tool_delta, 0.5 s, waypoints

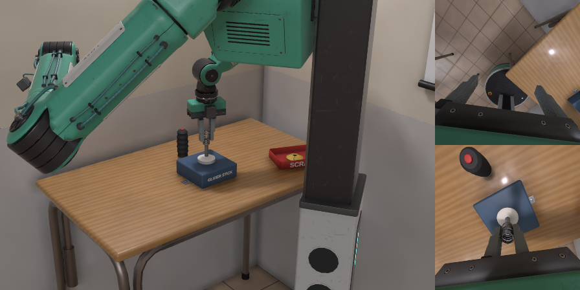R -30 736 1711, -1 100 0, 93 1 36, 21. L -347 576 1292, 0 100 0, 31 0 95, 110. Base. Camera 869, 0 41 91, 100 -1 0

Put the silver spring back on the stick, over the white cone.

R500500538500500502496 L500499500500500500500 B500500500
